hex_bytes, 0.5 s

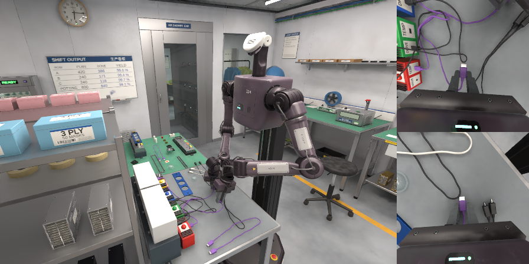R 84 776 1005, 5 97 24, 98 0 -21, 16. L 99 707 806, -24 97 -5, 87 24 43, 16. Base. Camera 790, -1 36 93, 100 2 0

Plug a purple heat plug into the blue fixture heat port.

80A7C374F81E7C2729FFF7FC7FE802800800800FFF800800800
